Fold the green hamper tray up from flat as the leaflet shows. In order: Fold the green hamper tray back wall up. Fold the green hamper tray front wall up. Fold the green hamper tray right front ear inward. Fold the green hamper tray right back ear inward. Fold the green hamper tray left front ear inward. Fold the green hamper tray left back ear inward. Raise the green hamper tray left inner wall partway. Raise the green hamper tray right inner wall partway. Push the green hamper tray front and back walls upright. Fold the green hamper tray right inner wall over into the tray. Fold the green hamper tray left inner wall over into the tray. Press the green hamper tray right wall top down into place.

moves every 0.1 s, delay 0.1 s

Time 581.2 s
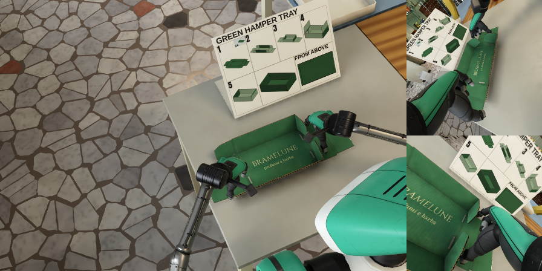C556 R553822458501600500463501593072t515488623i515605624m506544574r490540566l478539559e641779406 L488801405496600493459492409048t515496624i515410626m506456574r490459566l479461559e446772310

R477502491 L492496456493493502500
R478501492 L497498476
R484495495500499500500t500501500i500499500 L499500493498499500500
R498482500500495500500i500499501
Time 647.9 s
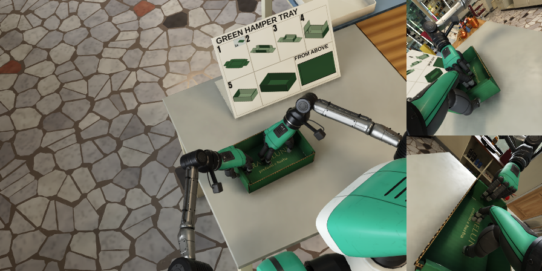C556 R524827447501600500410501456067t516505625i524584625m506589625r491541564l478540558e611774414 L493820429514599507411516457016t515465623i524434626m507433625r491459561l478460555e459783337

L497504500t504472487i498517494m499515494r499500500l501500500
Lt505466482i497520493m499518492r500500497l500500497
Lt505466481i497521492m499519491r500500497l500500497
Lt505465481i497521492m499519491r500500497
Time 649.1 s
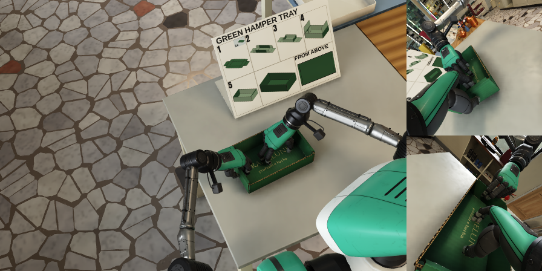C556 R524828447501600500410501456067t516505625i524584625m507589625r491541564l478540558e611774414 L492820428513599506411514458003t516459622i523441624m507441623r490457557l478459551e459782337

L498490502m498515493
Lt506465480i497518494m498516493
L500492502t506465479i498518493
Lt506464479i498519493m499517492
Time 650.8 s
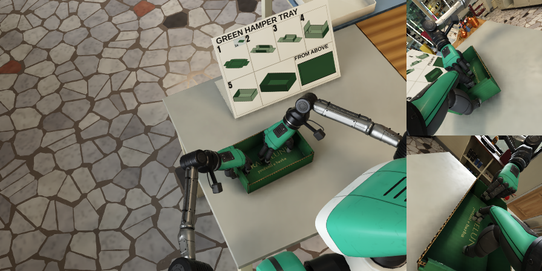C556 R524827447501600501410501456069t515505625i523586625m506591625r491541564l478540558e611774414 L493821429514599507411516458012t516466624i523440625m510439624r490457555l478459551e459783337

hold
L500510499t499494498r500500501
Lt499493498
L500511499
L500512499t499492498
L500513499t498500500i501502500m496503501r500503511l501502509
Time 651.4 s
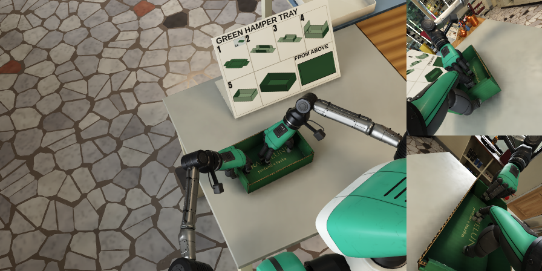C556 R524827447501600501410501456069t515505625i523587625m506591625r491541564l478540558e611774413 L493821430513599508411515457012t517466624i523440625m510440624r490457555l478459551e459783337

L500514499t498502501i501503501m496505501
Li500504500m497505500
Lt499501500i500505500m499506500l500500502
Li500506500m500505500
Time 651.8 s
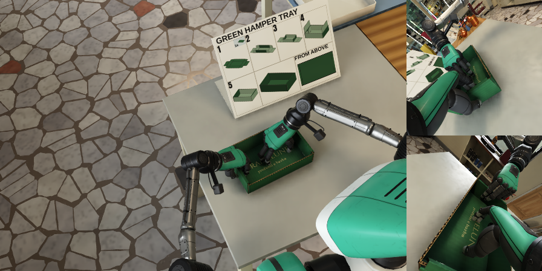C556 R524827447501600501410501456069t515505625i523587625m506591625r491541564l478540558e611774413 L493821430513599509411515457010t515469625i524444625m506444625r491461561l479461559e459783337

Li500505500m500500499
Lt501487497i498504498m500505497r500499504
Lt503471489i497511494m499512493r500499502l500500498
Lt502479493i498508496m499509496r500499501
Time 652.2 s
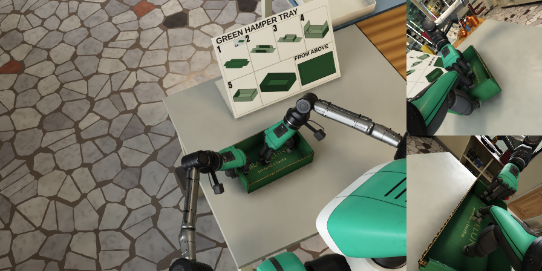C556 R524827447501600501410501456069t515505625i523587625m506591625r491541564l478540558e611774413 L493821430513599509411515457005t515467624i523447625m507447625r491460561l478461559e459783337

Lt500497499i500501500m499501500r500500501l501500500
Lt500503500i500498501m500498501l500500501
Lt500504500i500498501m500497500
Lt500504500i500497500m500496500l500500501
hold
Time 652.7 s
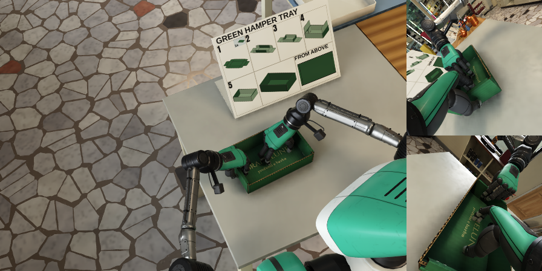C556 R524827447501600501410501456069t515505625i523587625m506591625r491541564l478540558e612774413 L493821430513599509411515458009t515470624i524446626m507445625r491459560l478461558e459783337

Li500498500
Lt500499500
Lt500497500
L499515497t500496500r500501503
L499516497r500501504
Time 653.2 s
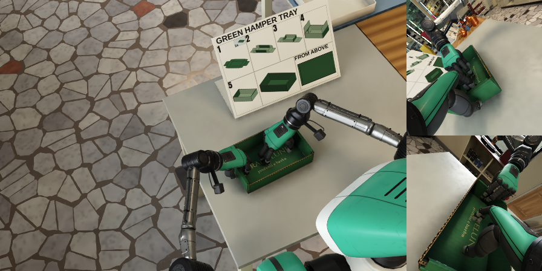C556 R524827447501600501410501456069t515505625i523587625m506591625r491541564l478540558e611774413 L493821430513599509411515458013t515471624i524443626m506443625r491459559l478461559e459783337

hold
Lt500497500r499501505
hold
Lr500501506
R501501500 L498515498t500497499
R501482500e504490505 L495509498496500499500
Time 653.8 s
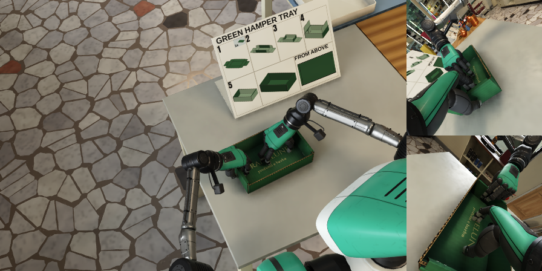C556 R525827447501600501410501456069t515505625i523587625m506591625r491541564l478540558e611774413 L493821430512599509411515458012t515469625i524443626m506442625r490460560l478461559e459783337

R501462502l501500501e507483508 L493505498497500498500t500497499
R505451504500500501500r500500501e510481508 Lt500497499
R513457505499500502500t500503500i500496500m500496501r500500502l500499502 Lt500499500r500500502
R526468508498500503500t500505500i500497500m500497500l500499501 L499507498t500501500
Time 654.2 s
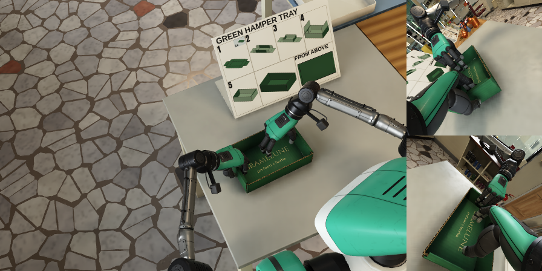C556 R527810448501600501410501456069t515505625i524589625m506589625r491541565l479539559e616768417 L491820430514599509411517458009t515467624i524443626m506442625r490461564l478461559e459783337

R535483510497500504500t500499500i500499500m500499500
R539497512497500505500t500503500i500495500m500496500 Lr500500501
R536512511497500506500t500507500i500491500m500491500 Lr500500501
R524529508497500507500t500510500i500489500m500489500 L499507498r500500499
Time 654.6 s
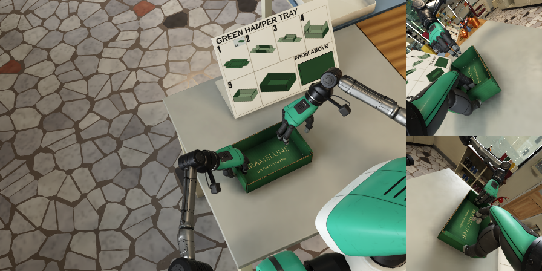C556 R540806453495600498410494456062t515508625i524584625m506585625r491541566l479539560e625768416 L491820430515599508411517457010t515468624i524443626m506442625r490461564l478461559e459783337

R512538505497500506500t500510500i500494500m500488500
R504532503497500505500t500510500i500492500m500488500 Lr500500499
R501520502498500504500t500510500i500488500m500489500 Lr500500499
R500509500t499510500i500490500m500495500 Lr500500499
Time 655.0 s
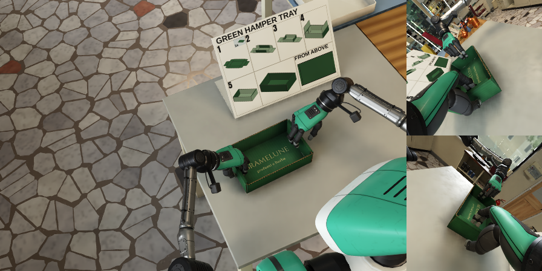C556 R545819454486599493411484457036t516520625i524573625m506569625r491541566l479539560e629774412 L492820430515599508411517458011t515468624i524443626m506442625r490461563l478461559e459783337

Rt499504500m500497500 Lr500500499
Rt500502499 Lr500500499
Rt501507498i500496499m500495499r499500499l500501499
Rt500501500i500499500m500499500r499500500l500501500
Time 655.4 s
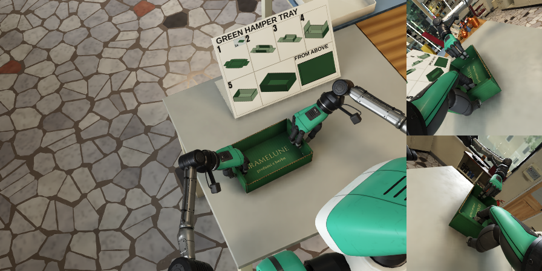C556 R545821454485599492411483457023t515527624i524565625m506565625r491541566l479539560e629775412 L491820430515599508411517458011t515468624i524443626m506442625r490460562l478461559e459783337

Rt500505499i500498499m500498499r500500499l500500499
R500501500t500499501i500501500m500501500r500500501l500500501
Re502497501
Rm500502501
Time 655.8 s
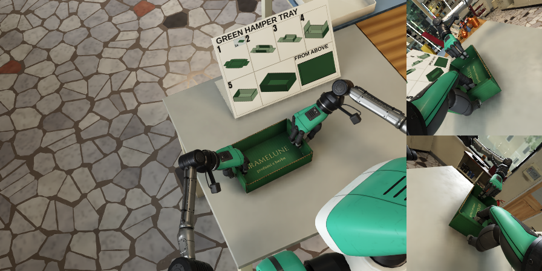C556 R545821454485599492411483457019t515530624i524564625m506564625r490540566l478539559e629775412 L491820430515599508411517458011t515468624i524443626m506442625r490460562l478461559e459783337

Rt500499500m500501500
hold
Lt500500501
R500501500
R500502500t500501500m500499500
R500502500m500499500 Lt500499500
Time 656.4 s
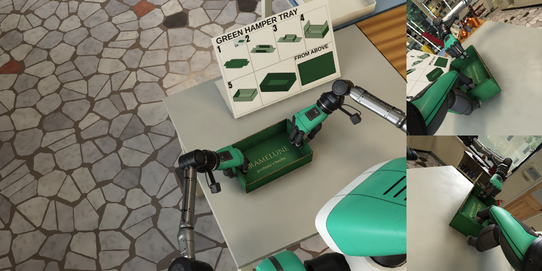C556 R545821454485599492411483457021t515529624i524565625m506565625r490541566l478539560e629775412 L492820430515599508411517458011t515469625i524443626m506442625r490460562l478461559e459783337

R500502500t501513496i499495498m500495498r500500498l501500498
R499504500t502526490i498488496m499488495r500500497l501500497
R499505500501500499500t504535483i498482494m499483492r500500497 Lt500499499
R499507500501500498500t503525487i498485495r500500497l501500497
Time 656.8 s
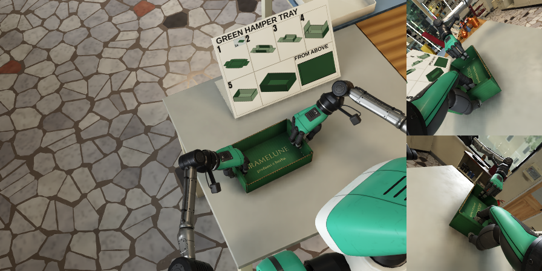C556 R545822454485599492411483457006t516541621i523561624m506561624r490541565l479539558e629775412 L492820430515599508411517458011t515468625i524443626m506442625r490460562l478461559e459783337

R500510500501501497500t503523489m500488495r500500497
R500512500t502521490i498488496m500489495l500500498 Lr501501500
Rt502518492i499490497m499491496r500500497l500500498
Rt502515494i499492497m499492497l500500498
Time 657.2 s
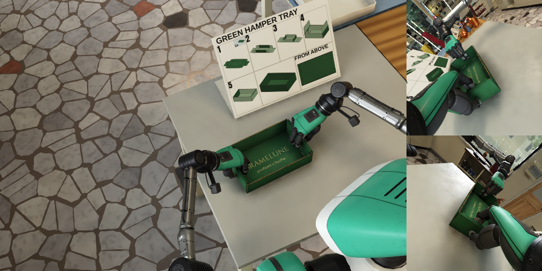C556 R544823454487599495411486457004t516541621i523560624m506560623r490541560l479540554e628775412 L492820430515599508411517458010t515468624i524443626m506442625r491461562l478461559e459783337

Rt501511496i499493498m499494498r500501497l500501498
Rt501508498i499495499m500496499l500501498 Lr499500500
Rt500506498i499496499r500501497l500501498
R501512500t500507498
R501512500t502519491i498490496m499491496
Rt504531483i498484493m499485492l500501500
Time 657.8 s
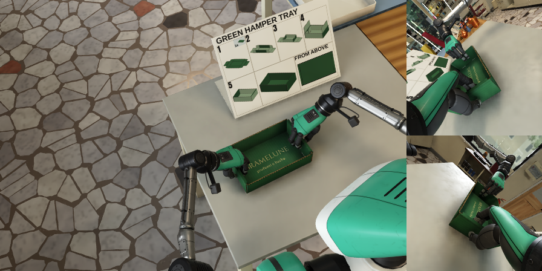C556 R544823454487599495411486457005t516540622i523559624m506559623r490543557l478541552e628775412 L492820430515599508411517458010t515468624i524443626m506442625r490460562l478461559e459783337

Rt504531482
Rt504531482i498484493m499485492r500500499l500501499
Rt503525488i497488495m499488495r500500498
Rt502518493i498491497m500491497
R502513500t501513495i499494498m501494498
R502514500t500508497i500496499m501496499
R502515500t500505499i499498500m501498500
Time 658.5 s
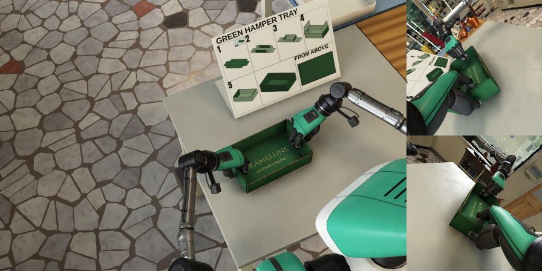C556 R544823454487599495411486456005t516539622i523559624m506559624r490544557l478542551e628775412 L491820430515599508411517458010t515468624i524443626m506442625r490460562l478461559e459783337

Rt500503500i499499500m500499500
Rt500503500i500499500
Rt500502500i501500500m500501500r500499500
Rt500501499i500501500l501499501
R503515500t499500500m500502501r500498502l501499502
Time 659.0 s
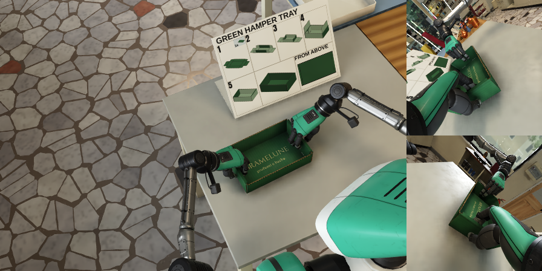C556 R544823454486599496411486456007t516537623i523559624m506559624r490544556l478542550e628775412 L491820430515599508411517458010t515468624i524443626m506442625r490460562l478461559e459783337

R503516500i500501500r500498503l501499503
Rt500503499i500499500m500499500
R503516500497500498500t500497501i501501501m500500501r500498507l500499505
Rt499496501r500498508
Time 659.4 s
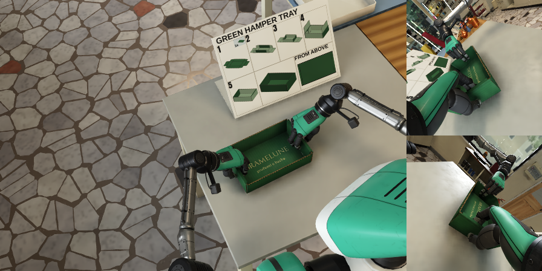C556 R544823454486599497411486457009t515536623i523560625m506560625r490543557l478541553e629776412 L492820430515599508411517457010t515468624i524443626m506442625r490460562l478461559e459783337

Rr500498508
R502516500i500501500m500501499r500499507l500500502 Li500501500
R502512500497500496500t500496500i500504500m500504499r500499508 L499505500498500502500t500504500i500494500m500493500r500500502
R501506499497500495500t500499500i499501500m500501499r500500509l501500502 L500504501497500503500t500499500i500496500m500497500r500500503
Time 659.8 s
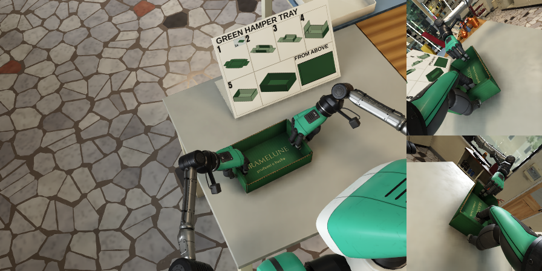C556 R544823454485599497411485457014t515533624i524562626m506562626r490540561l478540557e629776412 L492820429515599508411517457010t515468624i524443626m506442625r490461561l478461559e459783337

R500500499498500495500t500495500i499506500m500506500r500500509 L501500501497500504500t500504500i500491500m500493500r500500503
R499494499498499495500t500497500i500503500m501504500r500502508l501499501 L500494500498500503500t500501500i500495500m500497500r500500504
R499486499499499496500t500493500i500505500m500506500r499502507 L499485500498500503500t500506500i500494499m500494500r500499503
R499476498500500497500t501498500i500501500m500501500r500501501 L500477499t500502500i500498499m500498500r500499501e495488505
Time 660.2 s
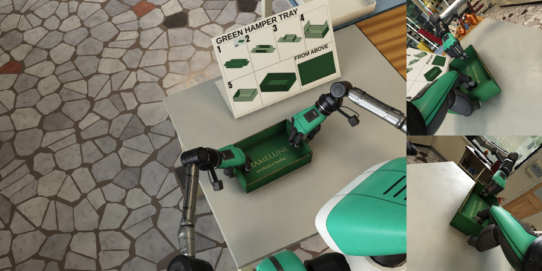C556 R545822454489599496411488457024t514528624i523567626m506568625r490539570l479540559e629775412 L492819430510599505411511457021t515471624i524435626m506435625r490461565l478461559e459782338

R501467499501500497500t501494500i500504500m500504500r500499497 L500469498499500502500t500506500i500495500m500495500
R504461499501500497500t500499500i500502500m500501500r500498496 L498463497499500502500t500501500i500498500m500498500
R509459499501504497500t500494500i500505500m500505500r500499496 L494461494498496502500t500506500i500494500m500494500
R515461499500509497500t500499500i500501500m500501500e521484501 L491462489498490502500t500501500i500498500m500498500
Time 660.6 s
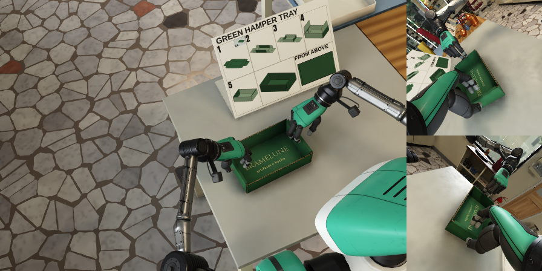C556 R545807454494600497410493457033t515523624i524571626m506572625r490539570l479539559e631768415 L491805429507600503410507456030t515475624i524430625m506430625r490460566l478461559e455775339

R520463498500513497500t500494500i500505500m500505500e526484498 L488462484498487502500t500506500i500495500m500495500
R523463497500514497500t500499500i500501500m500501500r500501499e527485496 L487463482498486502500t500502500i500499500m500498500
R523463497500514497500t500494500i500505500m500505500e525485495 L486463482498486502500t501507500i500494500m500494500
R523464498500514497500t500490500i500509500m500509500r500501499 L486464482498486502500t501511500i500490500m500490500
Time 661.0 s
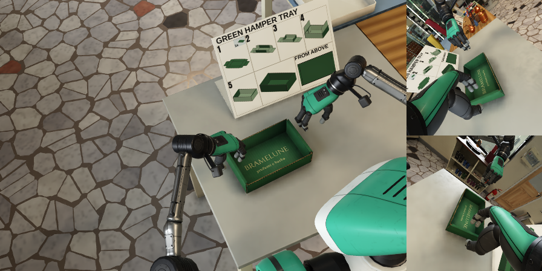C556 R553793454498600499404497472041t515519624i524575626m506575625r490539568l479539559e640763414 L486790423503600502419503442039t514480624i524426625m506426625r490460566l478461559e450771334

R516475498500510498500t500485500i500514500m500514500 L490474487499490502500t500515500i500485500m500486500
R507489499t500483500i500517500m500516500 L496490494499495501500t500517500i500484500m500484500
Rm500512500 L499499500499499500500t500513500i500488500m500488500
hold
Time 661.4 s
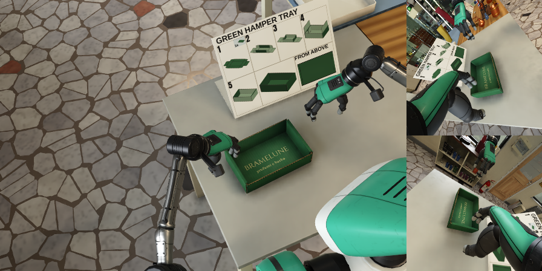C556 R560782454500600500401500487071t515504625i524590626m506590626r490540567l479539559e647759413 L482780417500600500428500431069t515495624i524411625m507411626r490460566l478461559e447766329

hold
hold
L500499499
L500499498
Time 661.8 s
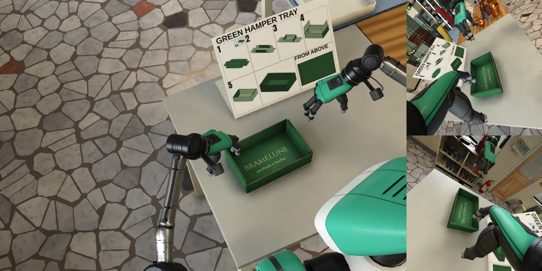C556 R560782454500600500401500486083t515498624i524596626m507596625r490540567l479539559e646759413 L482780418500600500428500431083t515503624i524404625m507404625r490460566l478461559e447766329

hold
hold
hold
hold
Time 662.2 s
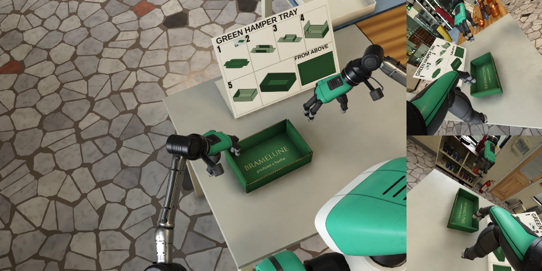C556 R560782454500600500401500486083t515498624i524596626m507596625r490540567l479539559e646759413 L482780417500600500428500431083t515503624i524404625m507404625r490460566l478461559e447766329

hold
hold
hold
hold
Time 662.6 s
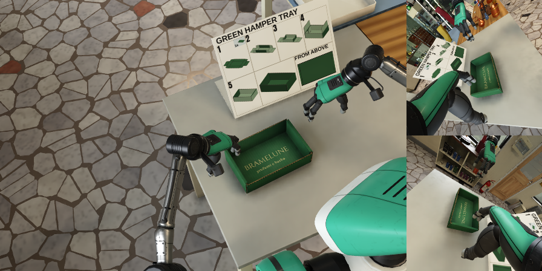C556 R560782454500600500401500486083t515498624i524596626m507596625r490540567l479539559e646759413 L482780417500600500428500431083t515503624i524404625m507404625r490460566l478461559e447766329

hold
hold
hold
hold
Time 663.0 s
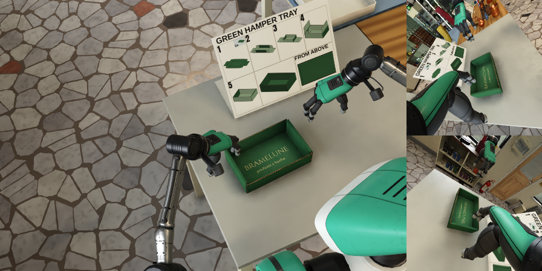C556 R560782454500600500401500486083t515498624i524596626m507596625r490540567l479539559e646759413 L482780417500600500428500431083t515503624i524404625m507404625r490460566l478461559e447766329

done
